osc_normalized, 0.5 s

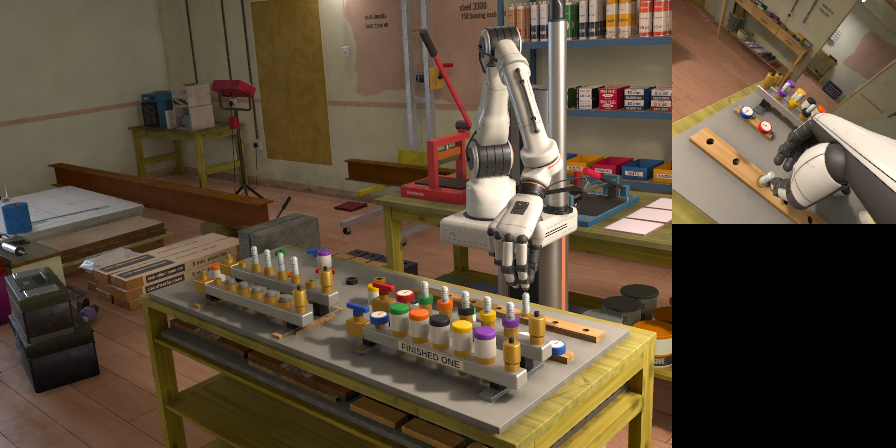R 489 381 121, 0 0 -100, 100 8 0, 20, tips 21 45 177, 33 87 178, 9 87 178, -14 57 94, -30 55 85. Base. Camera 1916 1269 742, -66 -70 -27, -71 70 -8

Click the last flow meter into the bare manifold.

[-0.013, -0.003, -0.200, -0.009, 0.012, 0.000, 0.71, 0.000, 0.000, 0.000, 0.000, 0.000, 0.000, 0.000, 0.000, 0.000, 0.000, 0.000, 0.000, 0.000, 0.000, 0.000, 0.000, 0.000, 0.000]
